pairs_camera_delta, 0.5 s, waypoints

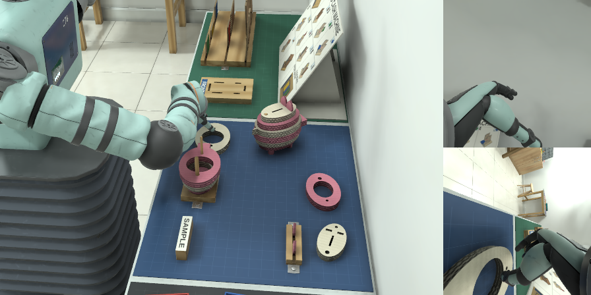R -38 -65 1469, 51 53 68, -40 -55 73, 29, tips 12 11 104, 12 68 105, 5 37 62. L 61 -503 1240, 23 88 -43, -97 24 -2, 81, tips 13 10 103, 18 -89 104, 3 -89 105. Base. Camera 877, -2 -79 -61

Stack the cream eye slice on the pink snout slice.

R: position x=+0 y=+14 z=+11 thumb thumb_x=+0 thumb_y=+0 thumb_z=+0 index index_x=+0 index_y=+0 index_z=+0 middle middle_x=+0 middle_y=+0 middle_z=+0 | L: position x=+0 y=+0 z=+0 rotation rx=+0.0 ry=+0.0 rz=+0.1
